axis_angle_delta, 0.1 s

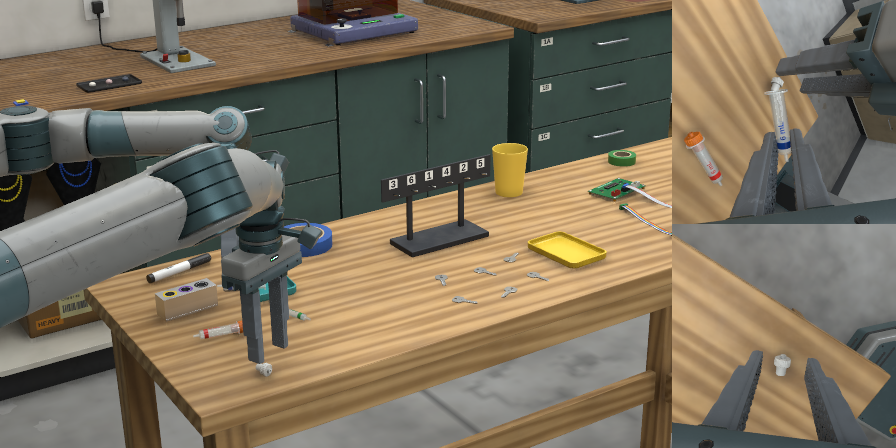R 686 -2 53, 0 0 -100, -91 -41 0, 46. L 683 114 118, -32 -60 -73, -34 -65 68, 14. Camera 61 -1370 857, 45 81 -38, 87 -49 -4

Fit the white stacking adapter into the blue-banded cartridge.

right position: 0.0 0.1 -0.3
left position: 0.0 0.0 0.0; gripper: 0.0
